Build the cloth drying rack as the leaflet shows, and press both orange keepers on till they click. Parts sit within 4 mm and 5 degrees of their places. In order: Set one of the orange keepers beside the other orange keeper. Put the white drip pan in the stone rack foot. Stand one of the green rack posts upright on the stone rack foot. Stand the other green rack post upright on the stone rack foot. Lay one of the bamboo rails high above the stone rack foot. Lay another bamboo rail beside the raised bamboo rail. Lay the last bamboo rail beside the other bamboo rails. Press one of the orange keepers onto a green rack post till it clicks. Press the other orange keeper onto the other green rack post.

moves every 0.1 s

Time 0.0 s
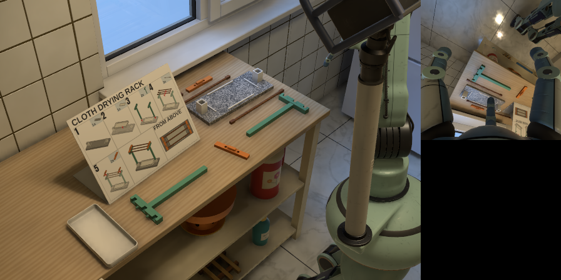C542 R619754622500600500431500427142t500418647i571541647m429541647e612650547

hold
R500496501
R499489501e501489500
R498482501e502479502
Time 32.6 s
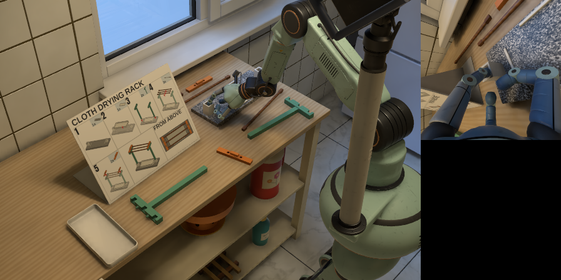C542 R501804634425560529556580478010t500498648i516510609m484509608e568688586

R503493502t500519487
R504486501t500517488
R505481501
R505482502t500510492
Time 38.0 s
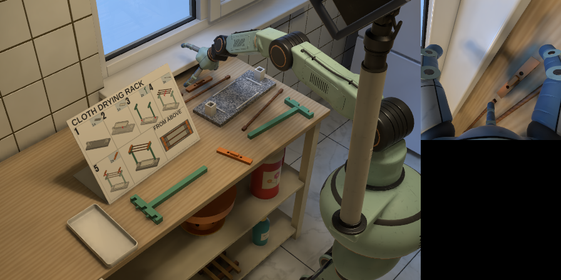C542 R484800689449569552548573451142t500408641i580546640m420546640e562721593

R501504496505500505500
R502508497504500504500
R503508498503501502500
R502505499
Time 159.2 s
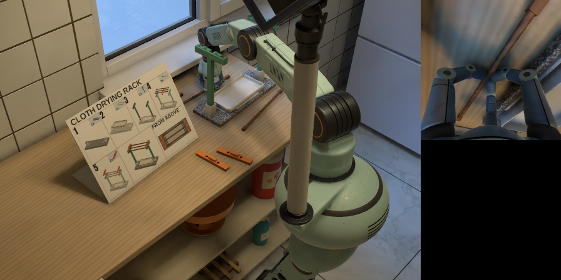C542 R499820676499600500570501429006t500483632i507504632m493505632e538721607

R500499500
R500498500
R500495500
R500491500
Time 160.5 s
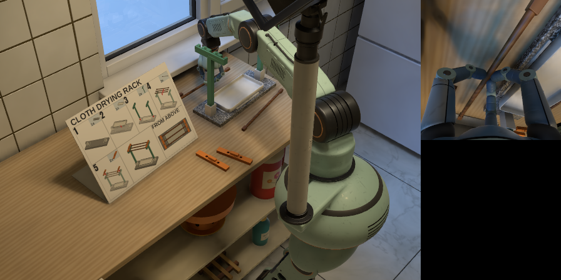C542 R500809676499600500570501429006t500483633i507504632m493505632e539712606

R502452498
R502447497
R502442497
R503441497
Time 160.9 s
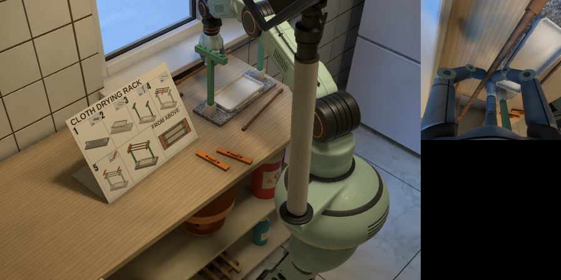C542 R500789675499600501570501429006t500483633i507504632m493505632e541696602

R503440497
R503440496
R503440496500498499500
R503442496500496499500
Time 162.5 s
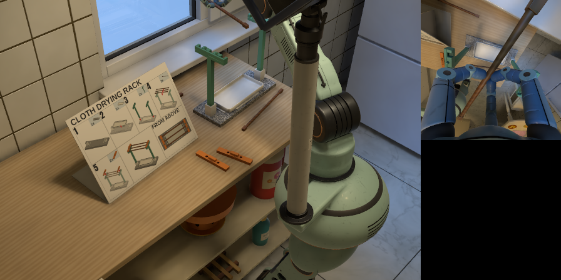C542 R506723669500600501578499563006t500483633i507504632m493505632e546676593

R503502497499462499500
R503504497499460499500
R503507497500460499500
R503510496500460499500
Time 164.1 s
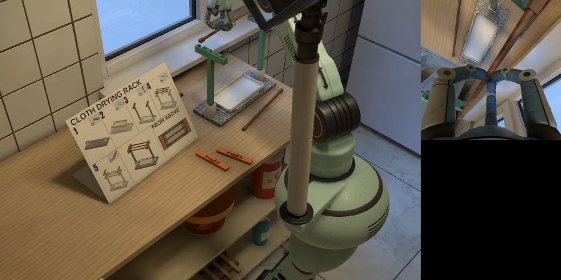C542 R509743665502600501426501567006t500483633i507504632m493505632e548669588

hold
hold
R500501499
R500503499
R500504499499500500500
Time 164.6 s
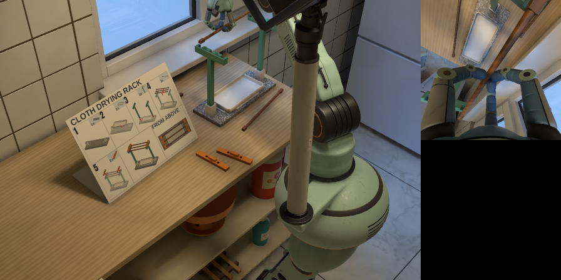C542 R509744665502600501426501567006t500483633i507504632m493505632e548669588

R501505499
R501505500499500500500
R500504500
R500505499
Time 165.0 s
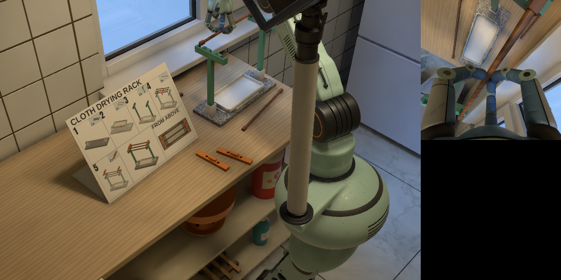C542 R509746664502600500426502567006t500483633i507504632m493505632e548670589

R500505499
R500505500
R500505500
R500505500
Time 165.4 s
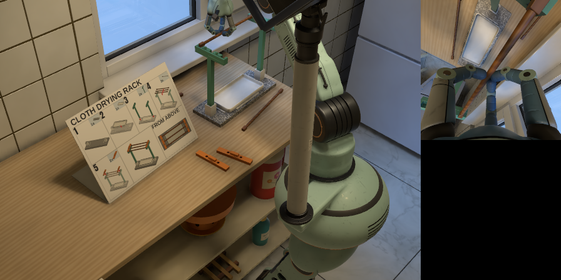C542 R509748664502600500426502567006t500483633i507504632m493505632e548670589

R500505500
R500504500
R500503500
R500502500
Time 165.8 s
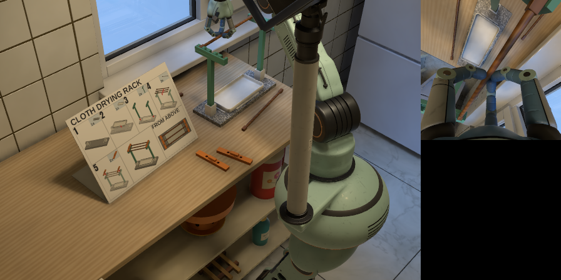C542 R509750664502600500426502567006t500483633i507504632m493505632e548670589

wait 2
R501501501
R501501502
R501501502
R502500502
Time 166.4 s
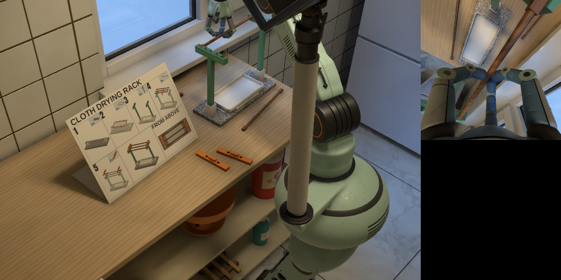C542 R510750665502600500426502567006t500483632i507504632m493505632e548671590

hold
hold
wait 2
R500499500
hold
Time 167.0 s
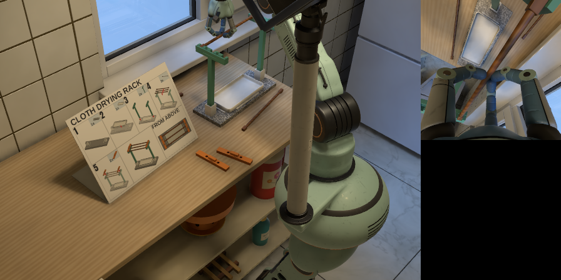C542 R510750665502600500426502567006t500483632i507504632m493505632e548671590

hold
R500500501
R500501501
hold
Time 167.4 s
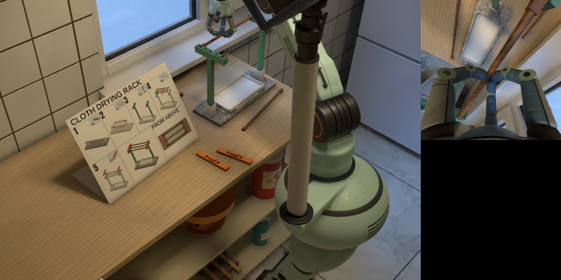C542 R510750665502600500426501567006t500483633i507504632m493505632e548671590

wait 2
Rt500503499i497498498m503497498
Rt500499500i499500500m501500500
Rt500498500i502501500m498501500
Rt500496500i504502500m496502500
Rt500493500i511506500m490505500
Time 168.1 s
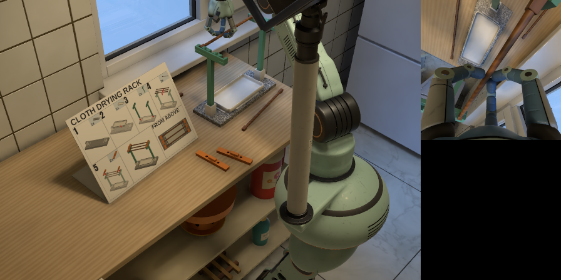C542 R510750665502600500426502567011t500480633i509506632m491506632e548671590

Ri511506500m490505500
Rt500499500i507504500
Rt500504500m497501500
R500499500m499500500
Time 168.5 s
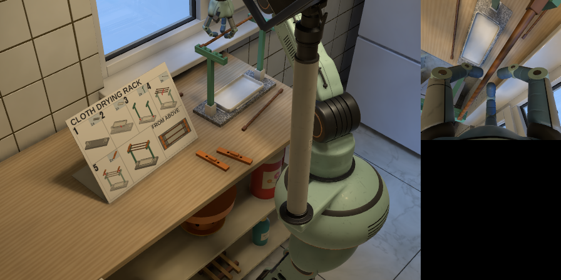C542 R510750665502600500426502567025t500478633i517510632m483510632e548671590

R500496500
R496489502500501500500t500499499i502501500m498501500
R491480506501502500500
R482478510502503501500t500499500
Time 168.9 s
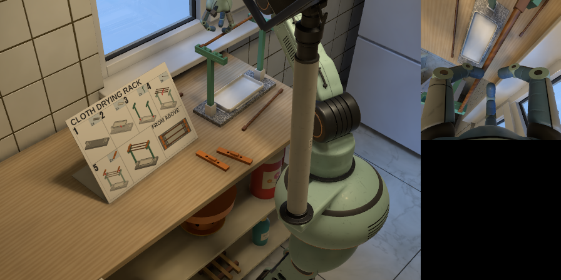C542 R507744667502600501427501568027t500478632i519511632m481511632e547672590

R470482512502504502500
R462495509502503502500
R459512503502502502500
R459527498502502502500
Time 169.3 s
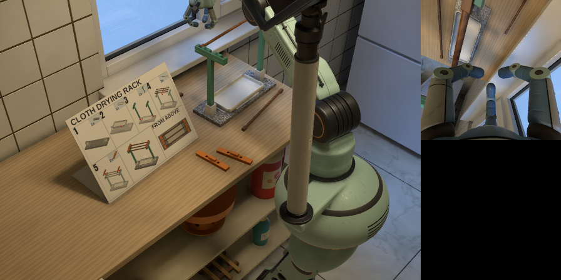C542 R491744670499600503430497572028t500478633i519511633m481511633e540683594

R462538494502501502500
R466546491502500502500
R469551489502499502500
R472552489
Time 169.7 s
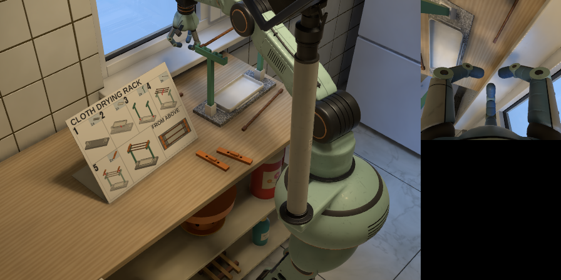C542 R476765666497600506430494571028t500478633i519511633m481511633e532691594

R474552488501499502500
R475553487501499502500
R476552486501499502500
R477553485501498502500
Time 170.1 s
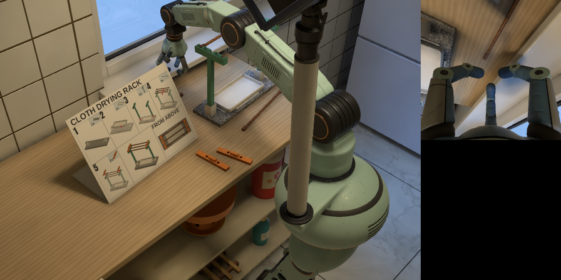C542 R465788660495600507429492570028t500478633i519511633m481511633e525701593

R478552485
R480549485501499502500
R483543486
R487531489500499501500
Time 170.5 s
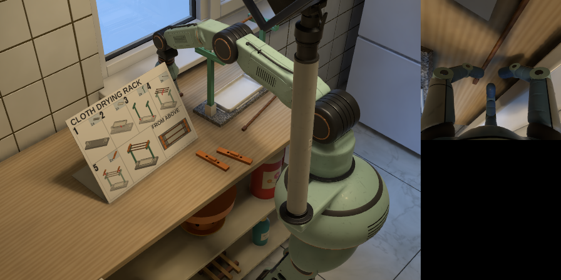C542 R457808653494600507428490569028t500478633i519511633m481511633e519713592

R493519494
R497508498
hold
hold
hold
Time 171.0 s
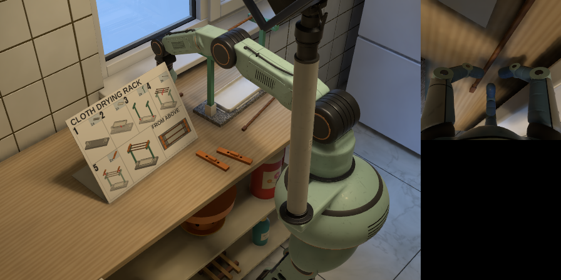C542 R456811653493599507428490569028t500478633i519511633m481511633e518717591

R500501500
R500503500
R499504500500500501500
R499505501
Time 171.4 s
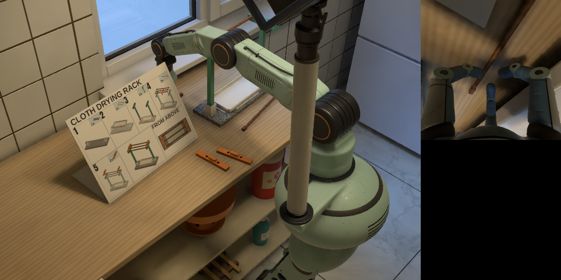C542 R455813653492599507428489569028t500478633i519511633m481511633e518718591

R500505501
R500506500
R500505500
R500505501
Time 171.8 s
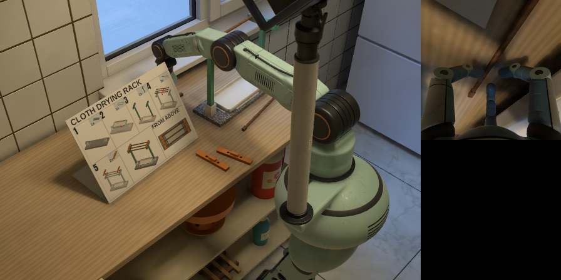C542 R456815653492599507428489569028t500478633i519511633m481511633e518720592

R500505501500501501500
R500505500
R500505500
R500505500
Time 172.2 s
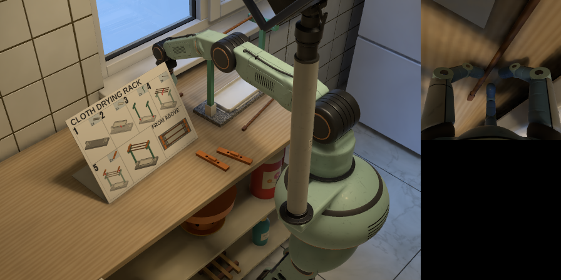C542 R455817653491599507429489569028t500478633i519511633m481511633e518721592

R500506500
R500506500
R500505500
R500505500
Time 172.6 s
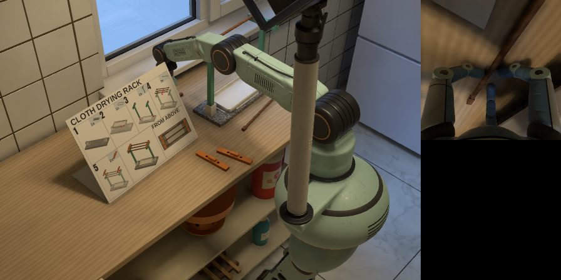C542 R455819653491599507429489569028t500479632i519511633m481511633e517723592

R500506500
R500500500t500499501
hold
R499500501t500498501
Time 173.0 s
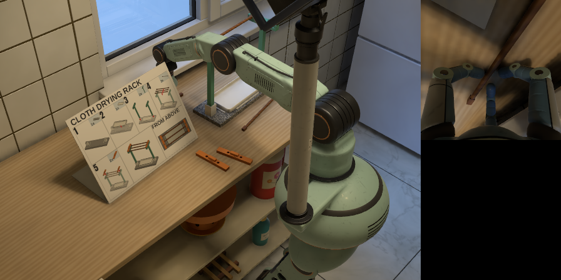C542 R456819653491599507429489569028t500478632i519511633m481511633e517723592

hold
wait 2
Rt500504500i496497500m504498500
Rt500505500
R500501500i496497500m504498500
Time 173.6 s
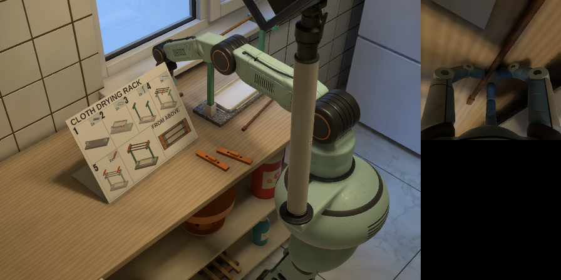C542 R455819653491599507429489569025t500480632i518510633m482510633e517724592

Rt500504500i496498500m504497500
Ri496498500m504497500
Rt500503501i496498500m504497500
Rt500498501i496497500m505497500
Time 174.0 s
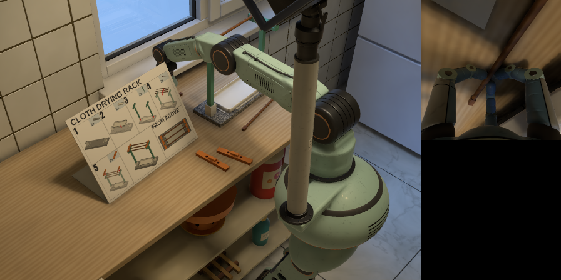C542 R455819653491599507429489569014t500484632i513508633m487508633e517723592

Rt500498500i496497500m505497500
Ri495497500m505497500
Ri495497499m505497499
Ri495497499m505497499
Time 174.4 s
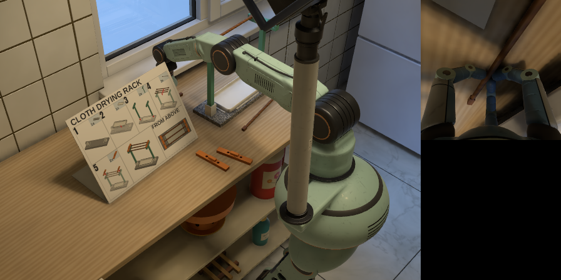C542 R455819653491599507429489569009t500482632i508505633m492505634e517723592

Ri495497499m505497499
Rt500502500i498498498m502498498
Rt500505498i496497495m505497495
Rt500506497i494496494m506496493
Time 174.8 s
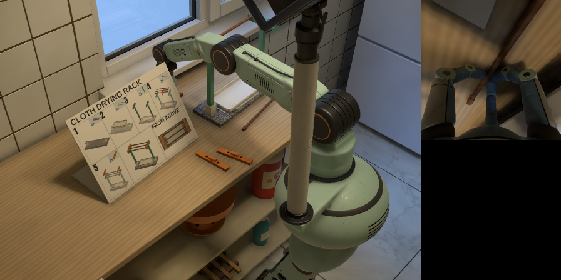C542 R456819653491599507429489569006t500483632i507504632m494505633e517723592

hold
Rm506496496
Rt500505498
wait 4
R500500500
R500499500
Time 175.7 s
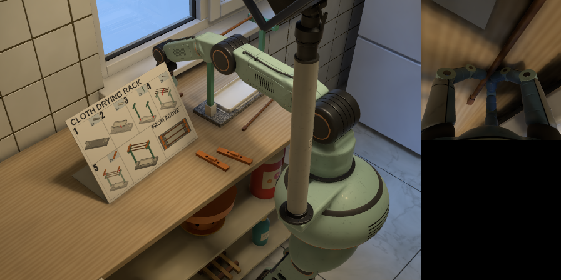C542 R456819653491599507429489569005t500483632i506504632m494504632e517723592

R500497500
R500493500
R500489500
R500487500
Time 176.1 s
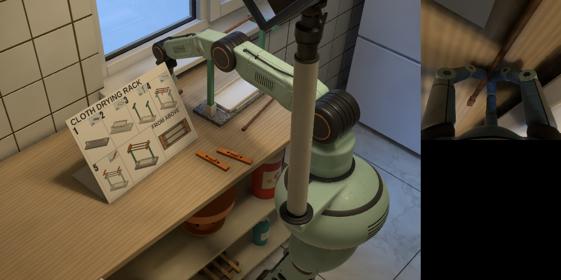C542 R456816653491599507429489569005t500483632i506504632m494504632e518721592

R500489500
R500494500
R500498500
hold
hold
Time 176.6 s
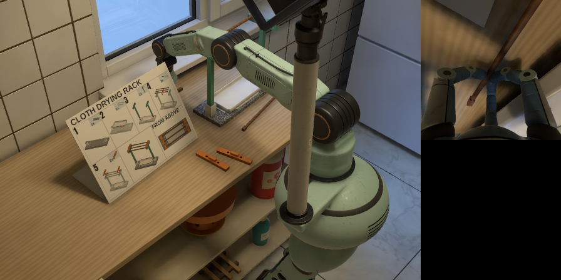C542 R455813653491599507429489569005t500483632i506504632m494504632e518718592

R501497501
R503491503
R506480507
R509470511500499500500
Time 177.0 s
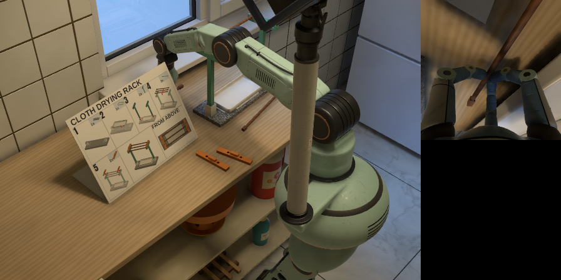C542 R456811654491599507429489569005t500483632i506504632m494504632e519715592

R512456516
R515448519499499500500
R516445519
R516448518
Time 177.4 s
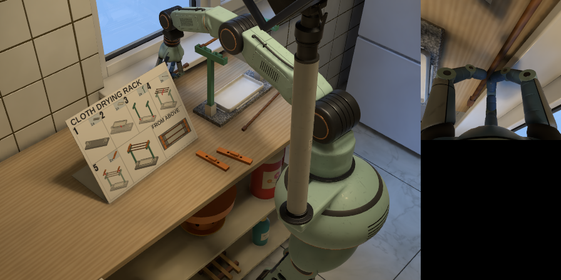C542 R463788662491599507428489568005t500483632i506504632m494504632e524705594

R517446517499499499500
R519444516
R522445513499499500500
R524447508i494496496
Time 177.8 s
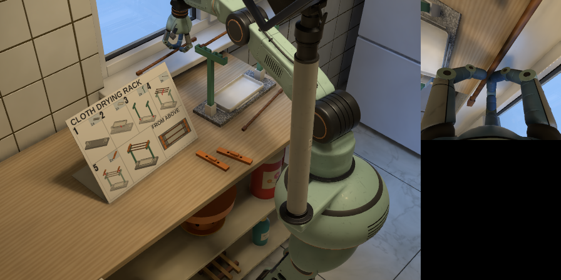C542 R471763669491599506427489567005t500483632i506504632m494504632e530699596

R526453502500499500500
R527458496
R531464488499499499500
R534469481
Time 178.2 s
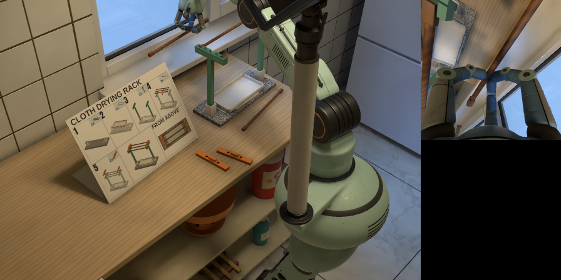C542 R482746668490599506426489566005t500483632i506504632m494504632e538682592

R531476478m506496495
R525484479
R516492485
R508496492
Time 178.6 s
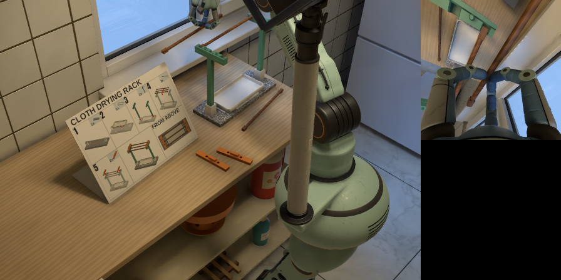C542 R495737659491599505426490566005t500483632i506504632m494504632e546665583

R503499497
hold
hold
B499498500
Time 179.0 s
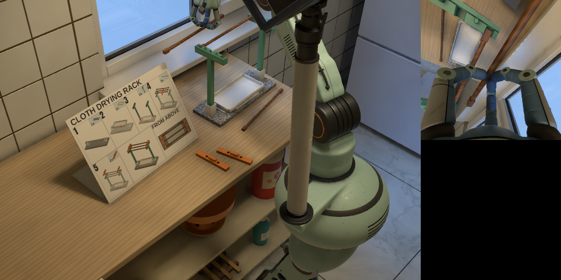C542 R496737658491600505426490566005t500483632i506504632m494504632e547664582

B497494500
B494488500
B491481500
B489475500
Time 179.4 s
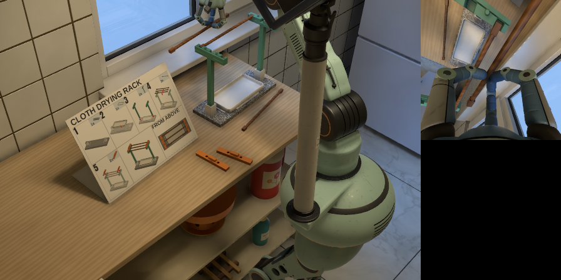C542 R502737660492600505426490566005t500483632i506504632m494504632e552664584

B487470500
R501500501 B485467499
R501500501500500501500 B485466499
B485467500
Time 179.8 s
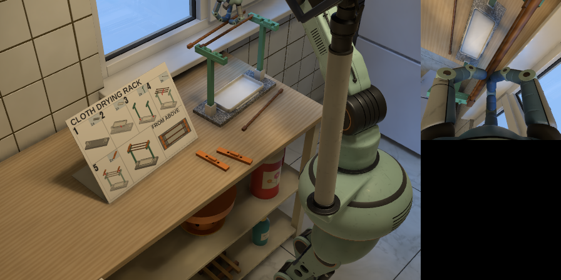C542 R517737667491599505426490566005t500483632i506504632m494504632e566664590

B485468500
R499500499 B486470500
B488474500
B491479500
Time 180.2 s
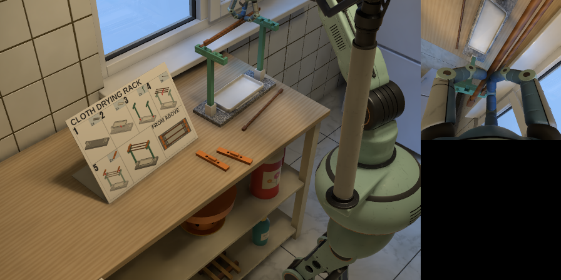C542 R530737672490599505426490566005t500483632i506504632m494504632e579664595

B493485500
B496491500
hold
hold
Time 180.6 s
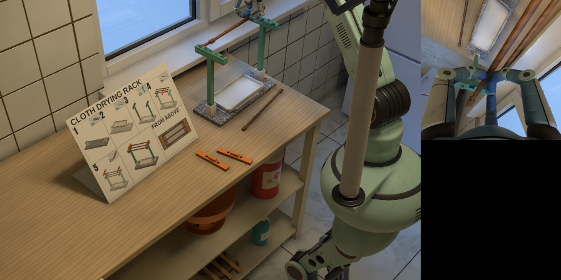C542 R533737673490599505426490566005t500483632i506504632m494504632e584664597

hold
hold
hold
hold
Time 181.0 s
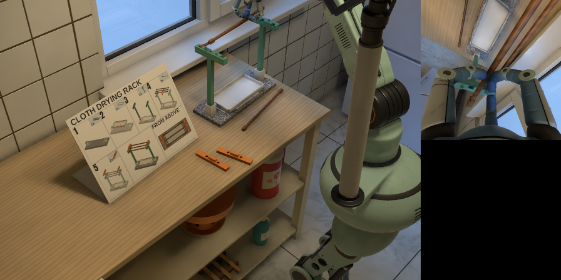C542 R533737673491599505426490566005t500483632i506504632m494504632e584664597

hold
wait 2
R500499500
hold
R500503501
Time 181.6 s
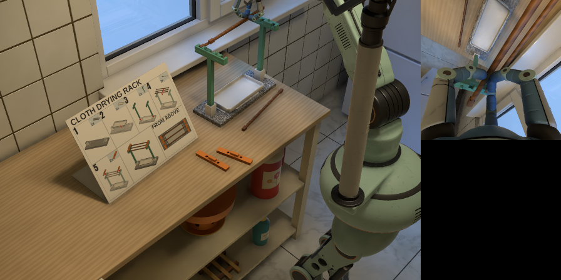C542 R533737673491599505426490566005t500483632i506504632m494504632e584664597

R501508501
R501512501
R500514500
R500511500
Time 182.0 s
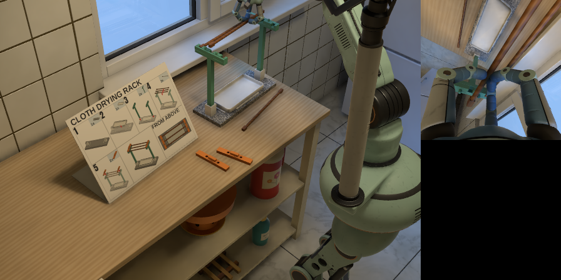C542 R533741674491599505426490566005t500483632i506504632m494504632e584665598

R500507500
hold
hold
hold
R500501500
